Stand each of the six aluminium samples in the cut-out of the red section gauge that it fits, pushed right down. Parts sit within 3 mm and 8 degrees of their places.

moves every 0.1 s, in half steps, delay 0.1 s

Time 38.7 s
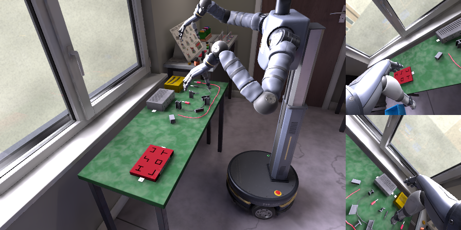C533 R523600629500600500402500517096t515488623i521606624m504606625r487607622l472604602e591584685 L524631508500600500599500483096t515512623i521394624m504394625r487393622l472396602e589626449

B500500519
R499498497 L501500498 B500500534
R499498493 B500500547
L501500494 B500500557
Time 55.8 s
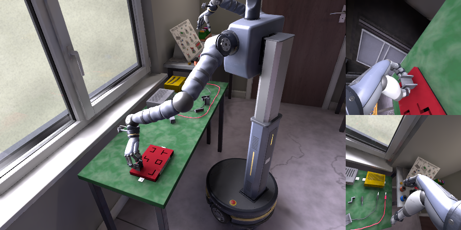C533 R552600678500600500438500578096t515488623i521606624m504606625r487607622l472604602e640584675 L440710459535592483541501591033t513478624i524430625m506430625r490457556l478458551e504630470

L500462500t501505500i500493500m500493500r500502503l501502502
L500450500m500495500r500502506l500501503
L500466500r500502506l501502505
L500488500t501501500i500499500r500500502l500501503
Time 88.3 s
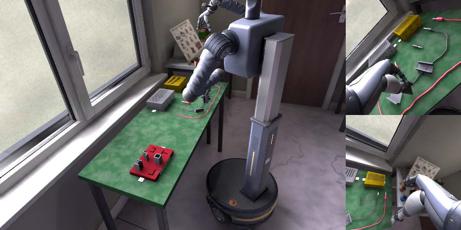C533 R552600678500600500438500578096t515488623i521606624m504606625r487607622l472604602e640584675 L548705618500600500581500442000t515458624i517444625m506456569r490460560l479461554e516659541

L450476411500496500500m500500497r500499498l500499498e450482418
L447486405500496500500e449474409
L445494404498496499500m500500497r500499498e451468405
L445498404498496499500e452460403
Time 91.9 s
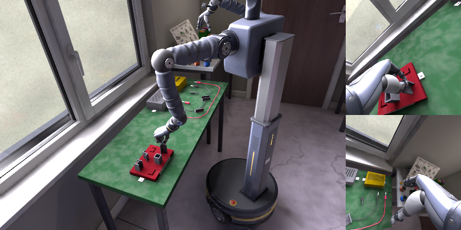C533 R552600678500600500438500578096t515488623i521606624m504606625r487607622l472604602e640584675 L473705489494600498594505467000t515458624i517444625m506455563r490457556l478459551e486581471

hold
L500506500
L500508500
L502510501
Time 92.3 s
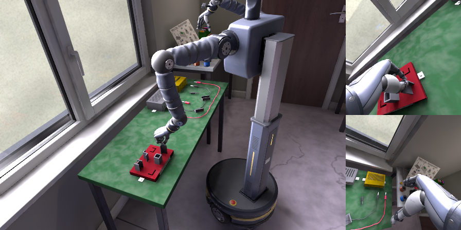C533 R552600678500600500438500578096t515488623i521606624m504606625r487607622l472604602e640584675 L472706489494600498594505467000t515458624i517444625m506455563r490457556l478459551e486582471

L500506500
hold
L500502500
hold
Lt502487495i501512495
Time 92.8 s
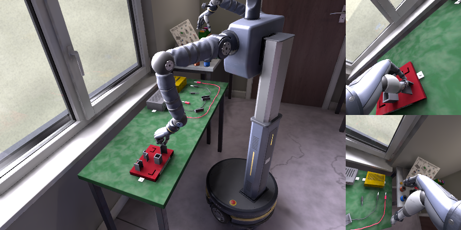C533 R552600678500600500438500578096t515488623i521606624m504606625r487607622l472604602e640584675 L473707490494600498594505467000t515458624i517444625m506455563r490457556l478459551e486583471

L500506500t503481492i503518492
L500512500t503480492i503519492
L500516500
L501516498t502481492i500520491
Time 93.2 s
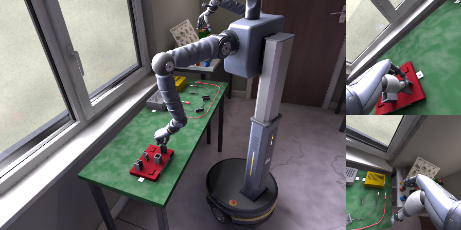C533 R552600678500600500438500578096t515488623i521606624m504606625r487607622l472604602e640584675 L473708490494600498594505467000t517457624i520444625m506455563r490457556l478459551e486584471

L499516497
L500516500
hold
L500512500
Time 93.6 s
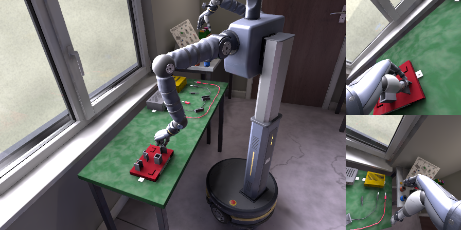C533 R553600678500600500438500578096t515488623i521606624m504606625r487607622l472604602e640584675 L472710490493600498594506467000t516457624i518444625m506455563r490457556l478459551e486587471

hold
hold
L501508498t503486495i501515494
L501504498t501495498i500505498
L500502500t500501500i500499500
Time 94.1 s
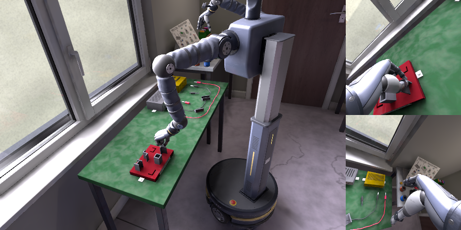C533 R553600678500600500438500578096t515488623i521606624m504606625r487607622l472604602e640584675 L472710489493600498594506467000t516457624i518444625m506455563r490457556l478459551e486587471

L499500502t500502500i500498500
L497494501t500503500i500497500
L497484501t500504500i500496500
L499468502t500508500i499496500m500501505r500502504l500500503
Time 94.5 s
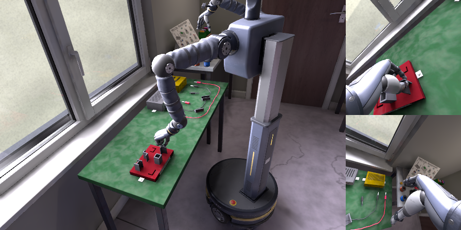C533 R552600678500600500438500578096t515488623i521606624m504606625r487607622l472604602e640584675 L472709490494600498594505467000t516460624i518441625m506455563r490457556l478459551e486586471

L500458500i498499500m500502507l500501503
L500470500i498500500m500502508r500502507l501502506
Li499500500m500500505r500501504l500501503
L500500500i499500500m500499504r500500504l500500503
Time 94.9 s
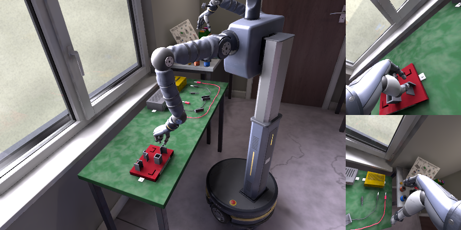C533 R552600678500600500438500578096t515488623i521606624m504606625r487607622l472604602e640584675 L472702490494600498594505467005t515468624i516438625m506458569r490459560l478460555e486579471

Lm500500502r500500502l500500502
L501500503t499505500i499495500m500500502r500500502
L507496514503504499500t499513500i499487500r500500502
L515494529505508498500t500521500i500480500m500499501l501500501
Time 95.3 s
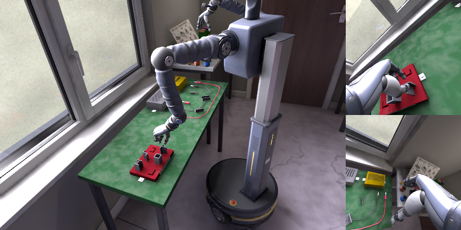C533 R552600678500600500438500578096t515488623i521606624m504606625r487607622l472604602e640584675 L472702490494600498594505466007t515469624i515437625m506457573r490459564l478460558e486579471

L525498551511512496500i500484500r500501501
L534504570513516495500
L541506584514518493500
L544506592515520491500t500501500
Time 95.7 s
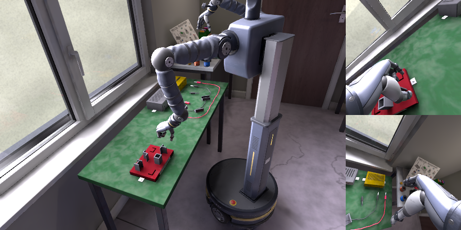C533 R552600678500600500438500578096t515488623i521606624m504606625r487607622l472604602e640584675 L477702501497600505591505459037t515489624i515418625m506456574r490460566l479461559e486580471

L545506593516522490500
L544506592516522490500
L545506595514520489500
L545506595514520489500
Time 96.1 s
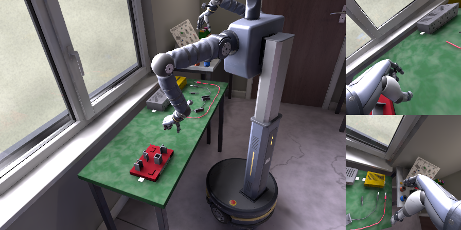C533 R552600678500600500438500578096t515488623i521606624m504606625r487607622l472604602e640584675 L488704521505599516584504445038t515490624i515417625m506456574r490460566l479461559e486586471

L545506593514522489500
L543506594514522489500
L543506594513522486500
L543506594513522486500
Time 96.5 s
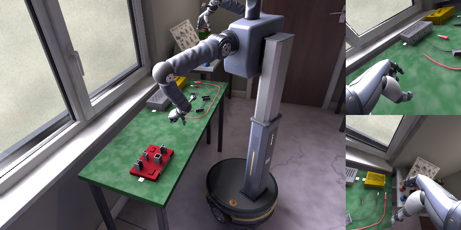C533 R552600678500600500438500578096t515488623i521606624m504606625r487607622l472604602e640584675 L497705539515596523576504435038t515490624i515417625m506456574r490460566l479461559e486596472

L543506594511520485500
L545508595511520485500
L544508597511522485500e492560542
L542506596511522485500
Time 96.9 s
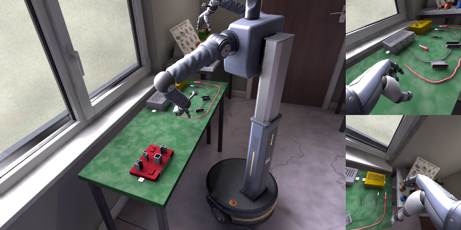C533 R552600678500600500438500578096t515488623i521606624m504606625r487607622l472604602e640584675 L508706563532591528563502422038t515490624i515417625m506456574r490460566l479461559e485609477

L542506596508522486500
L545508595507520485500
L542506596507520484500
L542506596507522484500
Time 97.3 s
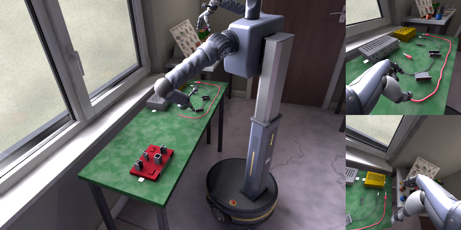C533 R552600678500600500438500578096t515488623i521606624m504606625r487607622l472604602e640584675 L518708584546584528550501413038t515490624i515417625m506456574r490460566l479460559e483621490

L544506597507522484500
L544508597507520484500
L542508596505520485500
L544508597503522484500
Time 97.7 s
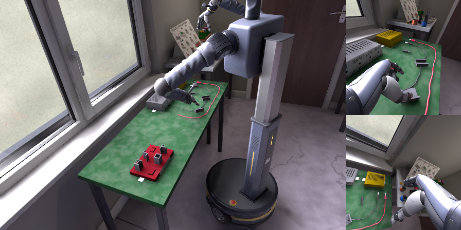C533 R552600678500600500438500578096t515488623i521606624m504606625r487607622l472604602e640584675 L529709605561576524535501406038t515490624i515417625m506456574r490460566l479460559e481629511

L543506599503522484500
L543506594503520484500e525520608
L538506585503518484500
L533508572501516487500
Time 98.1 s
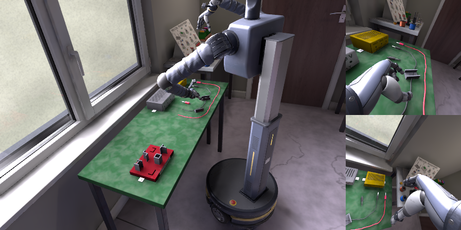C533 R552600678500600500438500578096t515488623i521606624m504606625r487607622l472604602e640584675 L539710626573567514519500402038t515490624i515417625m506456574r490460566l479460559e484633536

L522516552502512492500
L514522528502506496500
L507518510501502498500
hold
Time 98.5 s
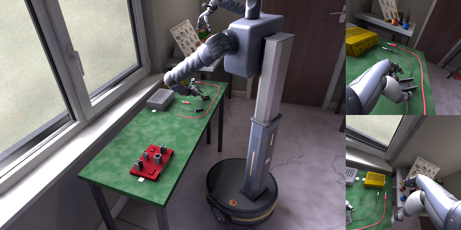C533 R552600678500600500438500578096t515488623i521606624m504606625r487607622l472604602e640584675 L545714637579561507509500400038t515490624i515417625m506456574r490460566l479460559e492637550

hold
hold
L499508502500498500500t500495500i500504500
L499518502i500505500
